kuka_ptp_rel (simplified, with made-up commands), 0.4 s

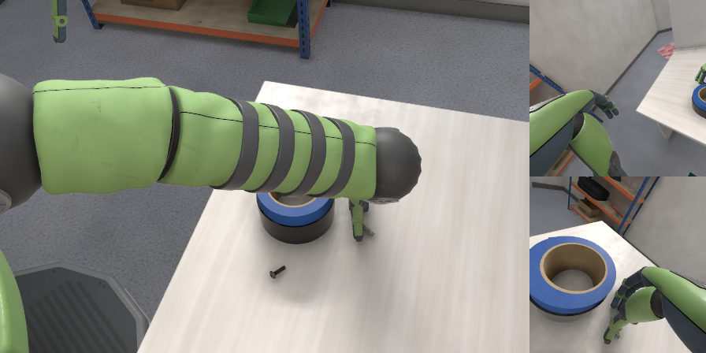R joints 14 31 -18 85 27 48 -89, 638 -484 18, -9 -8 -99, 74 66 -12, 37, tips 15 16 147, 23 67 144, 6 69 144. L joints -59 23 -11 94 -43 58 65, 512 -99 276, 0 0 -100, -100 0 0, 118, tips 15 27 141, 23 -110 144, 6 -110 144. Torso joints 327. Camera 309 -742 688, 33 50 -80, 75 -66 -10

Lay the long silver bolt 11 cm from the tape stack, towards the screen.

R: PTP_REL {A1 -1.39, A2 -3.12, A3 -1.15, A4 -4.95, A5 -3.00, A6 7.32, A7 4.39}
R: GRIP(51.9)
R: SET_thumb({thumb_x 0.0, thumb_y -2.5, thumb_z -0.5})
R: SET_index({index_x -0.9, index_y -4.0, index_z -0.6})
R: SET_middle({middle_x -1.0, middle_y -2.0, middle_z -0.6})
L: PTP_REL {A1 -0.06, A2 -0.05, A3 0.00, A4 0.08, A5 -0.04, A6 0.00, A7 0.07}
